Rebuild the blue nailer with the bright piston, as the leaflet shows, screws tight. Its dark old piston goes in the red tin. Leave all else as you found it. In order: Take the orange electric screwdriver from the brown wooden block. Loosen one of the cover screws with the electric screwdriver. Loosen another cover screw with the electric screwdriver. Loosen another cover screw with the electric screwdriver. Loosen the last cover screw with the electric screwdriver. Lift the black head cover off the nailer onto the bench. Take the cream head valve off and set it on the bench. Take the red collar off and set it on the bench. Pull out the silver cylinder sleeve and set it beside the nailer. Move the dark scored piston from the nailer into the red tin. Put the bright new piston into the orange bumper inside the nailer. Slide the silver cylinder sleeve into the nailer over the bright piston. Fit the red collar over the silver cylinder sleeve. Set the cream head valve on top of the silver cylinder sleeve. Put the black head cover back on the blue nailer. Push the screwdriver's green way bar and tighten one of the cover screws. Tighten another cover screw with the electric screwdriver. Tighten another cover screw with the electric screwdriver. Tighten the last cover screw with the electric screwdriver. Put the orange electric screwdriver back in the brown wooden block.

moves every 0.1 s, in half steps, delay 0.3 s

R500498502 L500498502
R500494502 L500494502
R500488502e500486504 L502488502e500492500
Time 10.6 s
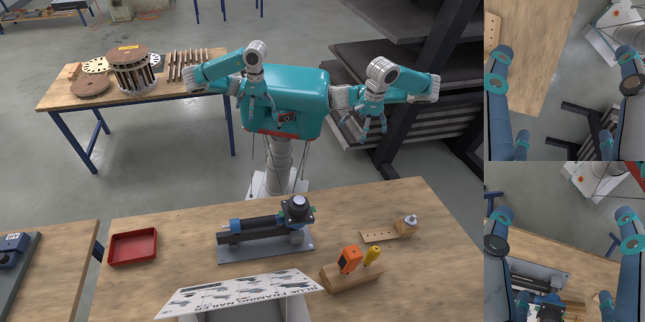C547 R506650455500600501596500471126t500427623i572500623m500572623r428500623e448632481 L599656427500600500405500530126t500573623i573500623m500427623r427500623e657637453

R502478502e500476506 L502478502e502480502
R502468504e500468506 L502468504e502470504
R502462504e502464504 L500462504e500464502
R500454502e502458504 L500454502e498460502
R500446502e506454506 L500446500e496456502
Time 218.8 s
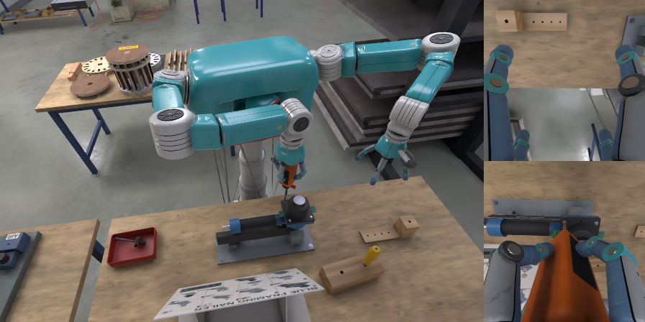C547 R527654374500600500581500441035t500477622i524500622m500525622r476500622e457596358 L601662383500600500439500421126t500573623i573500623m500427623r427500623e644598441

Ri457496465m501459469r541496469
Ri457496465m501459469r541496469
Ri457496465m501459469r541496469
Ri457496465m501459469r541496469
R498512502i457496465m501459469r541496469
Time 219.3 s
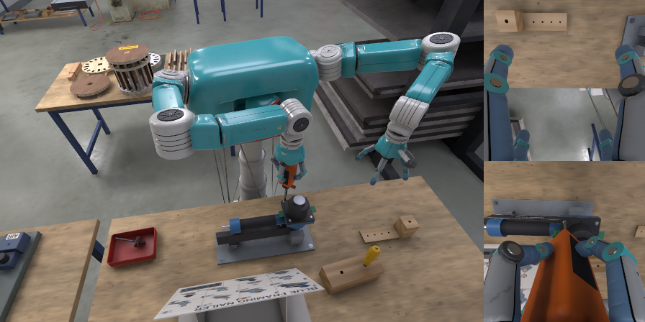C547 R527654374500600500581500441035t500477622i524500622m500525622r476500622e457596358 L601662383500600500439500421126t500573623i573500623m500427623r427500623e644598441

Ri457496465m501459469r541496469
Ri457496465m501459469r541496469
Ri457496465m501459469r541496469
Ri457496465m501459469r541496469
Ri457496465m501459469r541496469
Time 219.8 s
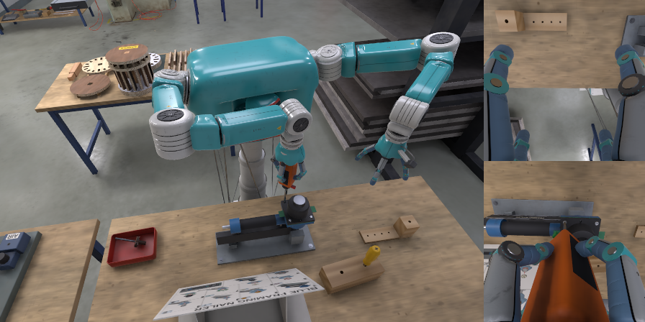C547 R527654374500600500581500441035t500477622i524500622m500525622r476500622e457596358 L601661383500600500439500421126t500573623i573500623m500427623r427500623e644598441

Ri457496465m501459469r541496469
R500512502i457496465m501459469r541496469
Ri457496465m501459469r541496469
Ri457496465m501459469r541496469
R498510500i457496465m501459469r541496469
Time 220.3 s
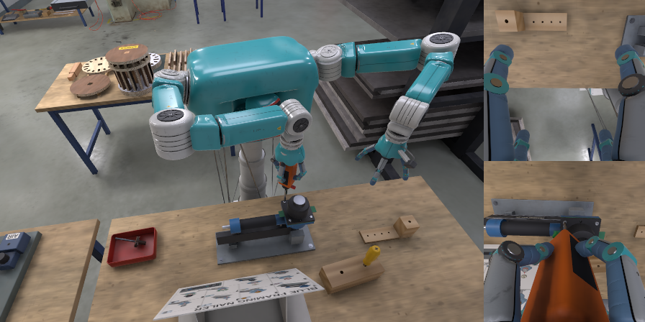C547 R527655374500600500581500441035t500477622i524500622m500525622r476500622e457597358 L601662383500600500439500421126t500573623i573500623m500427623r427500623e644598441

Ri457496465m501459469r541496469
R498512500i457496465m501459469r541496469
Ri457496465m501459469r541496469
Ri457496465m501459469r541496469
Ri457496465m501459469r541496469
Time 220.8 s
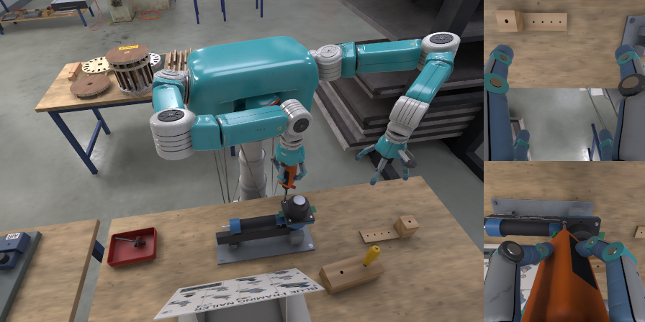C547 R527655374500600500581500442035t500477622i524500622m500525622r476500622e457597358 L601662383500600500439500421126t500573623i573500623m500427623r427500623e644598441

Ri457496465m501459469r541496469
R498510500i457496465m501459469r541496469
Ri457496465m501459469r541496469
Ri457496465m501459469r541496469
Ri457496465m501459469r541496469
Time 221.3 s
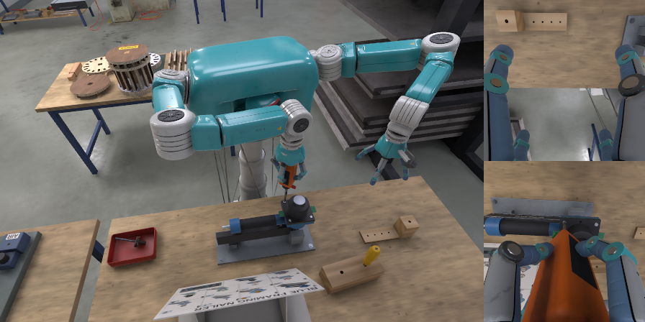C547 R527655374500600500582500443035t500477622i524500622m500525622r476500622e457597358 L601662383500600500439500421126t500573623i573500623m500427623r427500623e644598441

Ri457496465m501459469r541496469
Ri457496465m501459469r541496469
R498510500500502500500i457496465m501459469r541496469
R498508500500492500500i457496465m501459469r541496469
R498502500500486502500i457496465m501459469r541496469
R498488500i457496465m501459469r541496469
R496470498500494500500i457496465m501459469r541496469
R485448489500486500500i457496465m501459469r541496469
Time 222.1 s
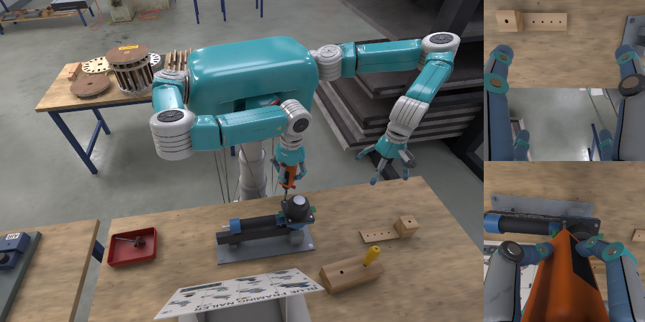C547 R527655374499600500585500448035t500477622i524500622m500525622r476500622e457597358 L601662383500600500439500421126t500573623i573500623m500427623r427500623e644598441

R468446476500472500500i457496465m501459469r541496469
R445462456500452500500i457496465m501459469r541496469
R428482443500436500500i457496465m501459469r541496469
R420492437500430500500i457496465m501459469r541496469
R420496437500428500500i457496465m501459469r541496469
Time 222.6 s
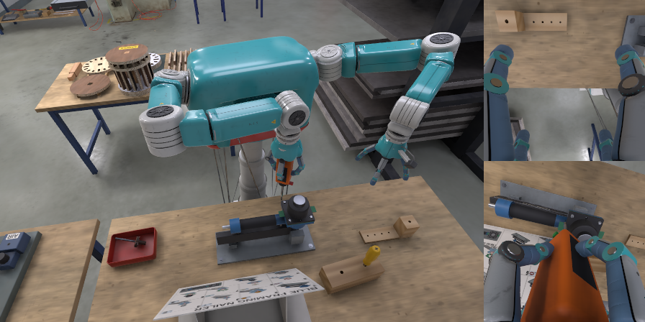C547 R520645368499600500595501469035t500477622i524500622m500525622r476500622e448594356 L601661383500600500439500421126t500573623i573500623m500427623r427500623e644598441

R422496437498428500500i457496465m501459469r541496469e422514499
R424496439498430502500i457496465m501459469r541496469e424506505
R426496441500432502500i457496465m501459469r541496469
R431496445500438502500i457496465m501459469r541496469
R445496456498450500500i457496465m501459469r541496469
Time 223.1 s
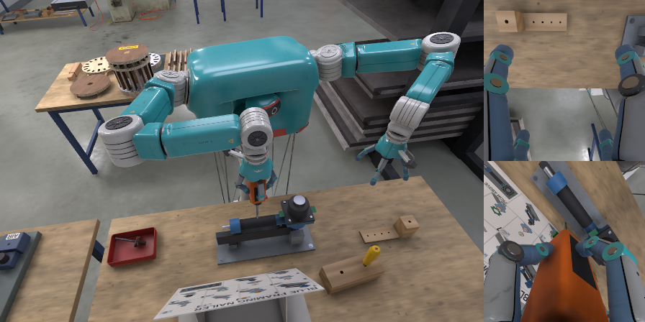C547 R498645350500600500594500535035t500477622i524500622m500525622r476500622e426598355 L601662383500600500439500421126t500573623i573500623m500427623r427500623e644598441

R460496469498464500500i457496465m501459469r541496469
R481494487500482500500i457496465m501459469r541496469
R496494498i457496465m501459469r541496469
R500496502498500502500i457496465m501459469r541496469
Ri457496465m501459469r541496469
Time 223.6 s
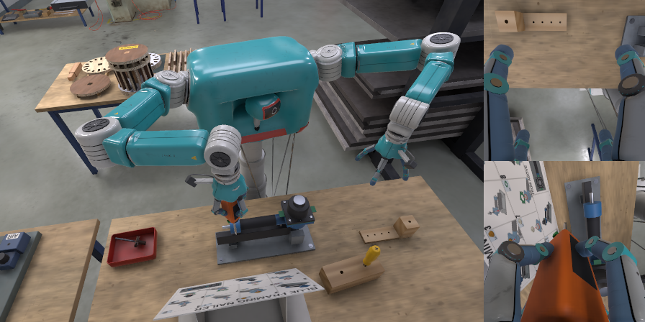C547 R485645339500600500573500569035t500477622i524500622m500525622r476500622e415600357 L601662383500600500439500421126t500573623i573500623m500427623r427500623e644598441

R500494504500500500500i457496465m501459469r541496469
Ri457496465m501459469r541496469
Ri457496465m501459469r541496469
Ri457496465m501459469r541496469 L494498502
R500496502i457496465m501459469r541496469 L474498498
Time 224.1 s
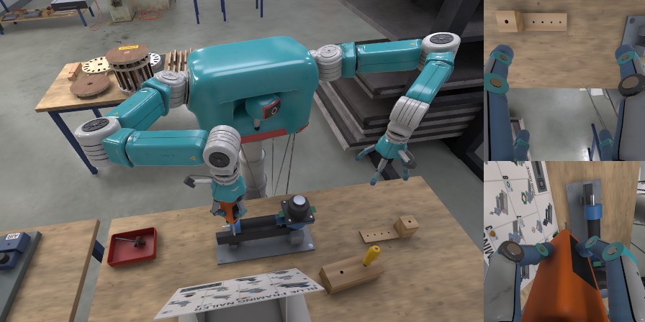C547 R485645339500600500572500569035t500477622i524500622m500525622r476500622e415600357 L601662383500600500439500421126t500573623i573500623m500427623r427500623e644598441

Ri457496465m501459469r541496469 L454498493
Ri457496465m501459469r541496469 L443498490
Ri457496465m501459469r541496469 L437498490498500502500
Ri457496465m501459469r541496469 L431500489496502506500
Ri457496465m501459469r541496469 L425500489491504507500e479500457
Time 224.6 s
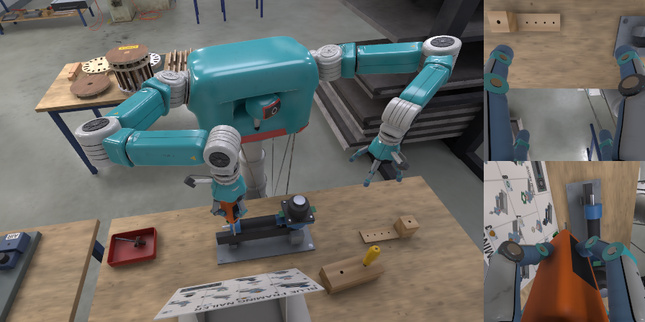C547 R485645339500600500572500569035t500477622i524500622m500525622r476500622e415600357 L593662381500600500439500421126t500573623i573500623m500427623r427500623e642599435

Ri457496465m501459469r541496469 L419498487489504509500e473502452
Ri457496465m501459469r541496469 L413498486489504509500
Ri457496465m501459469r541496469 L407500486489506509500
Ri457496465m501459469r541496469 L403500484489506511500
Ri457496465m501459469r541496469 L397500483487506511500
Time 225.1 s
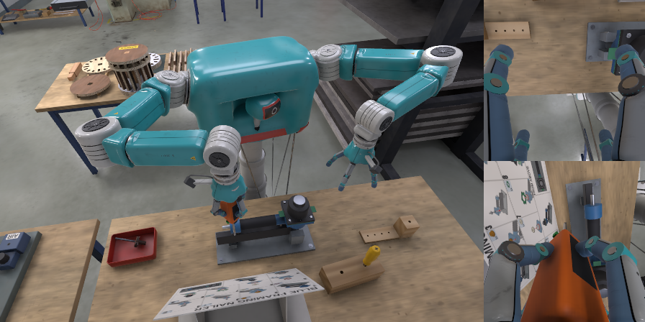C547 R485645339500600500572500569035t500477622i524500622m500525622r476500622e415600357 L571662378493600493437490423126t500573623i573500623m500427623r427500623e635600421

Ri457496465m501459469r541496469 L395500483487506511500
Ri457496465m501459469r541496469 L397500483487506511500e440510442
Ri457496465m501459469r541496469 L401500483487504509500
Ri457496465m501459469r541496469 L407500486487504509500
Ri457496465m501459469r541496469 L413500486487504509500
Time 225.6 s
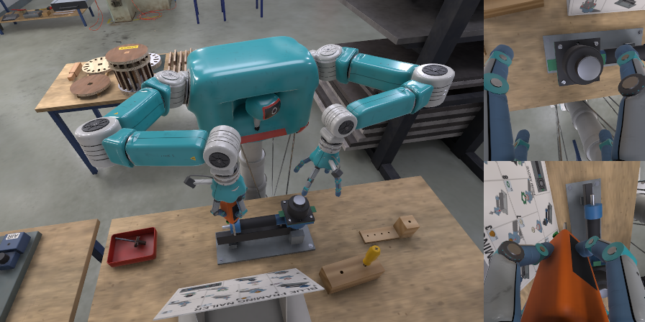C547 R485645339500600500572500569035t500477622i524500622m500525622r476500622e415600357 L543663372483597483434476428126t500573623i573500623m500427623r427500623e621604404

Ri457496465m501459469r541496469 L419498487489504509500
Ri457496465m501459469r541496469 L425498489491504507500
Ri457496465m501459469r541496469 L431500487
Ri457496465m501459469r541496469 L437500486
Ri457496465m501459469r541496469 L447498480498500500500
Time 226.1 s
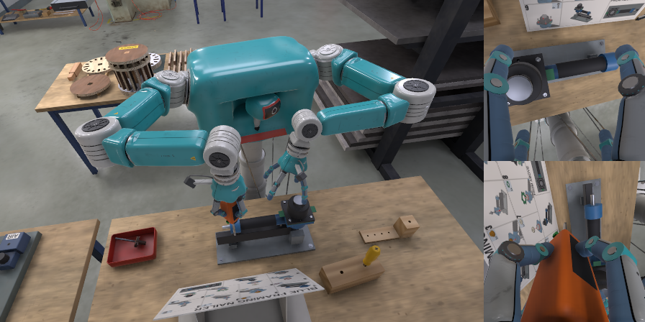C547 R485645339500600500572500569035t500477622i524500622m500525622r476500622e415600357 L519663368474593474434464434126t500573623i573500623m500427623r427500623e604608393

Ri457496465m501459469r541496469 L457496477
Ri457496465m501459469r541496469 L465498478
Ri457496465m501459469r541496469 L471498478
Ri457496465m501459469r541496469 L477496480
Ri457496465m501459469r541496469 L481496485
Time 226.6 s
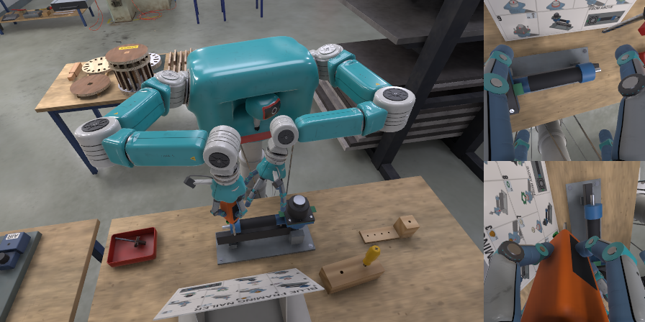C547 R485645339500600500572500569035t500477622i524500622m500525622r476500622e415600357 L505664362474593474434463434126t500573623i573500623m500427623r427500623e591609388

Ri457496465m501459469r541496469 L487496489
Ri457496464m501459468r541496468 L491498491
Ri457496465m501459469r541496469 L494498498
Ri457496464m501459468r541496468 Lt500502499
Ri457496464m501459468r541496468
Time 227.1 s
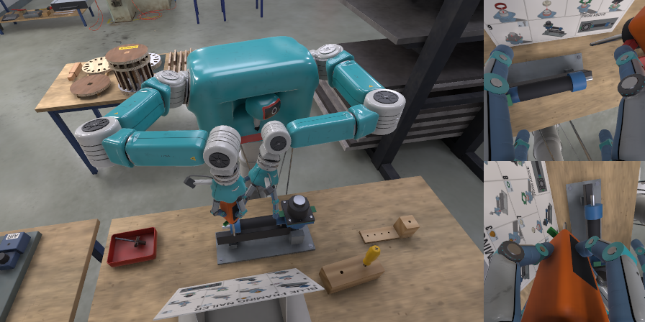C547 R485645339500600499573501569035t500477622i524500622m500525622r476500622e415600357 L501664357474593474434463434126t500571624i573500623m500427623r427500623e586609387

Ri457496464m501459468r541496468 Lt500504498
R498492504500504498500i457496464m501459468r541496468 L507498509e512492503
R484482503500516498500i457496464m501459468r541496468 L532496532
R470474502500534500500i457496465m501459469r541496469 L557496552
R472476502500558500500i457496465m501459469r541496469 L577498555502500498500t500499500
R478480503502574498500i457496465m501459469r541496469 L589496548506498496500t500499501
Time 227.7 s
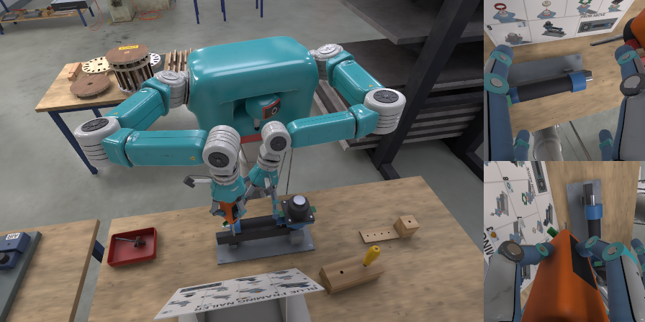C547 R483644339500600499576500565035t500477622i524500622m500525622r476500622e414599357 L503664360474593473434463434126t500574623i573500623m500427623r427500623e589608388

R478482501502578498500i457496465m501459469r541496469e481482511 L596496536508496495500
R478482501500580500500i457496465m501459469r541496469e483480511 L599496525511496493500
R480482503500580500500i457496465m501459469r541496469e485486509 L599494521511496491500
R478482503500580500500i457496465m501459469r541496469e483484511 L599494521511496491500
R478482503500580500500i457496465m501459469r541496469e485482511 L599494519511496493500
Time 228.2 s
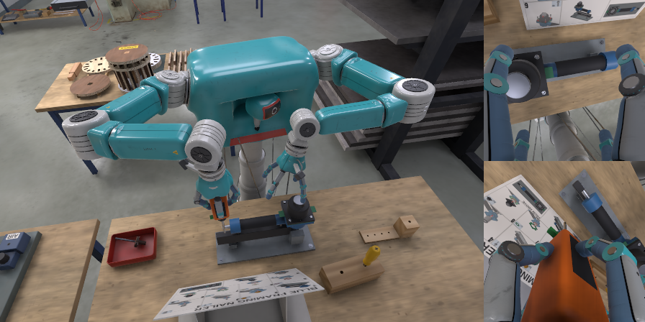C547 R476639339500600500600500497035t500477622i524500622m500525622r476500622e408595360 L531663371479595479435470430126t500573623i573500623m500427623r427500623e611606397

R478482501500580500500i457496464m501459468r541496468e485484511 L599494519511496493500
R480482501500578500500i457496465m501459469r541496469e485486511 L599494521511496491500
R478482503500578500500i457496465m501459469r541496469e485486511 L599494521511496491500
R478482503500580500500i457496465m501459469r541496469e483486513 L601496519511496491500
R478482501500580500500i457496465m501459469r541496469e485486513 L601496519509496491500
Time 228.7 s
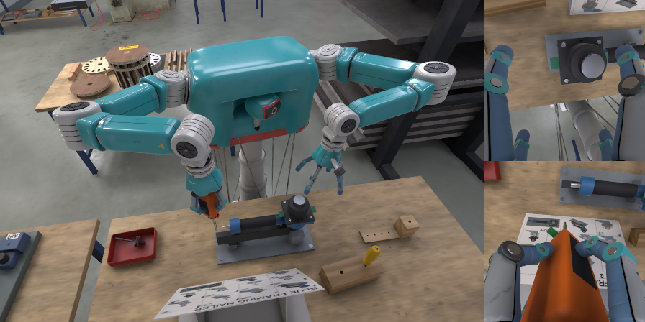C547 R471636338500600500575500434035t500477622i524500622m500525622r476500622e403591363 L556663375486598486436480426126t500573623i573500623m500427623r427500623e629603413

R480482501500580500500i457496464m501459468r541496468e485486513 L599494519509496491500
R478482503500580500500i457496464m501459468r541496468e485486513 L599494521509496491500
R478482503500580500500i457496465m501459468r541496468e485486513 L597494518509496491500
R478482503500578500500i457496465m501459468r541496468e485486515 L589496518509496493500
R478482501500576500500i457496464m501459468r541496468e485486515 L573496515509496493500
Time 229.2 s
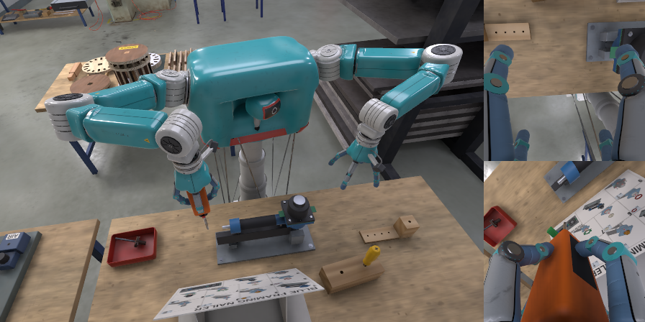C547 R465632338500600501509501400035t500477622i524500622m500525622r476500622e399587367 L584662380495600494437492423126t500573623i573500623m500427623r427500623e641599431

R472478500498566500500i457496464m501459468r541496468 L553496512
R460472499500538502500i457496464m501459468r541496468 L528496506502498498500
R458472501i457496465m501459468r541496468
R476480502i457496465m501459468r541496468 L498496502500500498500
R492490501i457496464m501459468r541496468
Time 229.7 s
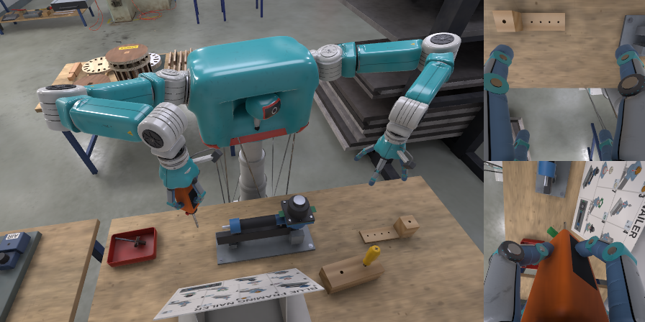C547 R457627338499600501451500413035t500477622i524500622m500525622r476500622e394584371 L601662383499600500439500420126t500573623i573500623m500427623r427500623e644598441

R500494502498500500500i457496464m501459468r541496468
Ri457496465m501459468r541496468
Ri457496465m501459468r541496468 L500498502
Ri457496464m501459468r541496468 B500500501
Ri457496464m501459468r541496468 B499500507
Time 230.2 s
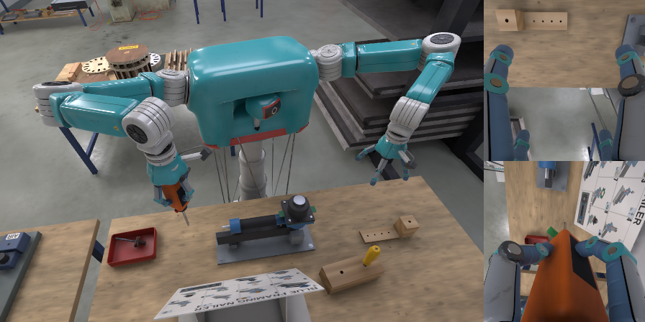C547 R454625338500600500450500413035t500477622i524500622m500525622r476500622e392583373 L601662383500600500439501421126t500573623i573500623m500427623r427500623e644598441

Ri457496464m501459468r541496468 B498500517
Ri457496465m501459468r541496468 B498500529
R502494504i457496465m501459468r541496468 L500496506 B497501539
Ri457496464m501459468r541496468 B495502547
Ri457496464m501459468r541496468 L502498502 B494504556
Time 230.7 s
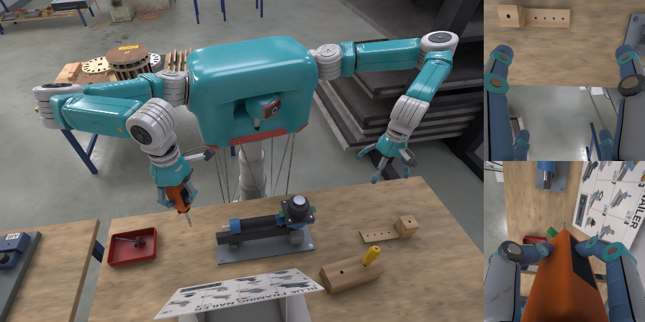C547 R458625337500600500454500411035t500477622i524500622m500525622r476500622e395583369 L604662388500600500443501418126t500573623i573500623m500427623r427500623e644598448

Ri457496465m501459468r541496468 B494505566
R502496502i457496465m501459468r541496468 B494506573
Ri457496464m501459468r541496468 L500498502 B493508578
Ri457496464m501459468r541496468 L500498502 B493510583
Ri457496465m501459468r541496468 B494512588
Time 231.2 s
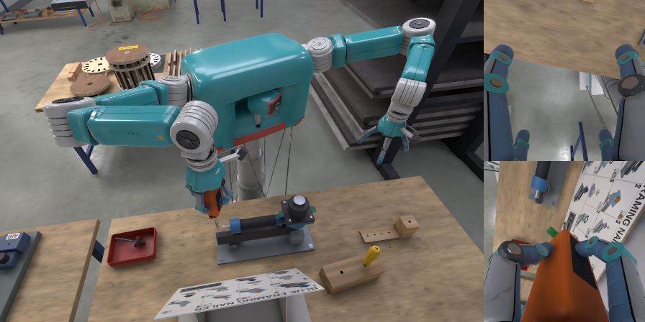C547 R481625333500600500473500404035t500477622i524500622m500525622r476500622e412584351 L613662412500600500460500408126t500573623i573500623m500427623r427500623e640598479

R500496502500498500500i457496465m501459468r541496468 B494515590
R502496502i457496465m501459468r541496468 B495517589
Ri457496465m501459468r541496468 B496519589
Ri457496465m501459468r541496468 B497522583
Ri457496465m501459468r541496468 B497524574
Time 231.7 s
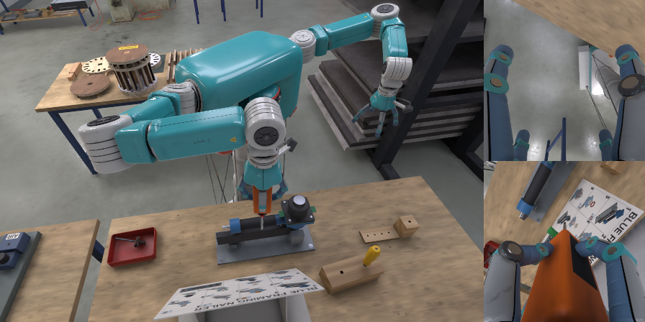C547 R515625335500600500504500400035t500477622i524500622m500525622r476500622e441584334 L616661451500600500490500400126t500573623i573500623m500427623r427500623e624598519

Ri457496465m501459468r541496468 B497526565
Ri457496465m501459468r541496468 B497529555
Ri457496465m501459468r541496468 B497531547
R498496500i457496465m501459468r541496468 B498532536
Ri457496465m501459468r541496468 L500498500 B498533526
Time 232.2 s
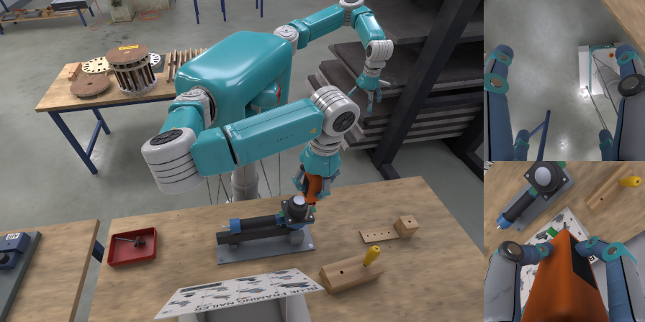C547 R540625342500600500525500403035t500477622i524500622m500525622r476500622e471584323 L613662477500600500512500401126t500573623i573500623m500427623r427500623e604598548

R498496500500502500500i457496465m501459468r541496468 B499535511
Ri457496465m501459468r541496468 L498496498
Ri457496465m501459468r541496468
R496494502i457496465m501459468r541496468
Ri457496465m501459468r541496468
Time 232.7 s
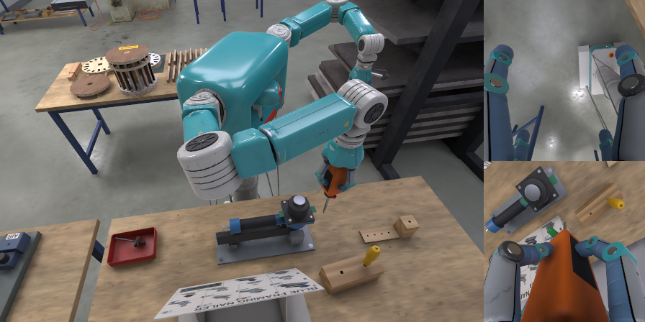C547 R550626345499600500533500406035t500477622i524500622m500525622r476500622e483584321 L612662486500600500521500402126t500573623i573500623m500427623r427500623e595598557

Ri457496465m501459468r541496468
Ri457496465m501459468r541496468
R498494502i457496465m501459468r541496468
Ri457496465m501459468r541496468
Ri457496465m501459468r541496468
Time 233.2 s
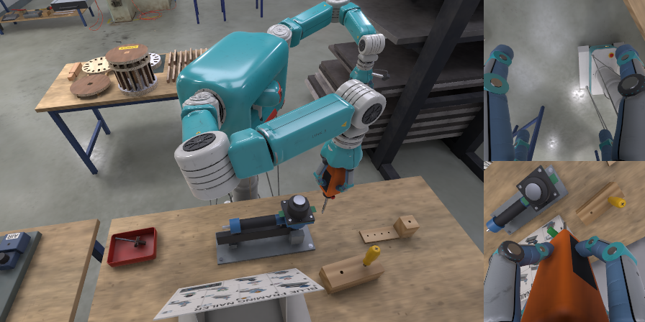C547 R548625345500600500532500405035t500477622i524500622m500525622r476500622e481584321 L612662485500600500519500402126t500573623i573500623m500427623r427500623e597598556

Ri457496465m501459468r541496468 B500500500
R506508494i457496465m501459468r541496468
R521528481i457496465m501459468r541496468
R534546470500502500500i457496465m501459468r541496468 L496498504
R545560463500504500500i457496465m501459468r541496468 L496496504
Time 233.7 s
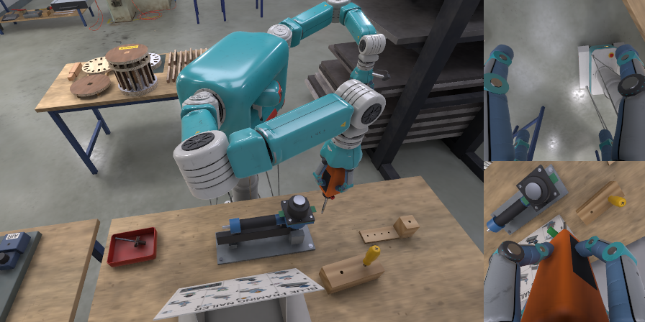C547 R549626344500600500531500405035t500477622i524500622m500525622r476500622e481584321 L613662484500600500519500402126t500573623i573500623m500427623r427500623e597598555

R547570457500506500500i457496465m501459468r541496468
R547574457500506500500i457496465m501459468r541496468
R543576461498506498500i457496465m501459468r541496468
R536580466498506498500i457496465m501459468r541496468
R528584472500506500500i457496465m501459468r541496468e530540504 L498498500
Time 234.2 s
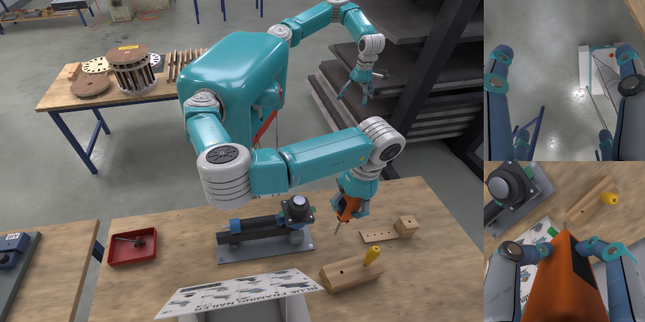C547 R561645333499600501528501404035t500477622i524500622m500525622r476500622e490593321 L612662485500600500519500402126t500573623i573500623m500427623r427500623e597598556

R522588475500508500500i457496465m501459468r541496468e526542504
R517590483i457496464m501459467r541496468e520542503
R511586491500502498500i457496464m501459467r541496468
R504570496i457496464m501459467r541496468
R498552500i457496464m501459467r541496468
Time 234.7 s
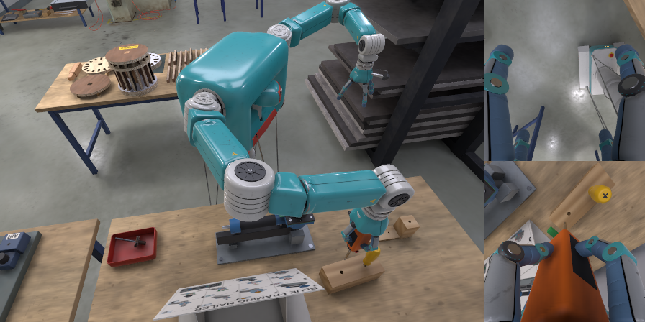C547 R569670325499600500522501402035t500477622i524500622m500525622r476500622e498605322 L612662485500600500519500402126t500573623i573500623m500427623r427500623e597598555

R498528502i457496464m501459467r541496468
R498508502i457496464m501459467r541496468
Ri457496464m501459467r541496468
Ri457496464m501459467r541496468
Ri457496464m501459467r541496468
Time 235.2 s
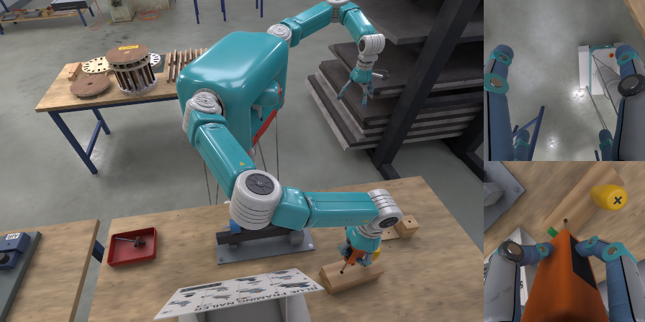C547 R570683325499600500522500402035t500477622i524500622m500525622r476500622e500612322 L612662485500600500519500402126t500573623i573500623m500427623r427500623e597598555

Ri457496464m501459467r541496468
Ri457496464m501459467r541496468
Ri457496464m501459467r541496468
Ri457496464m501459467r541496468
Ri457496464m501459467r541496468
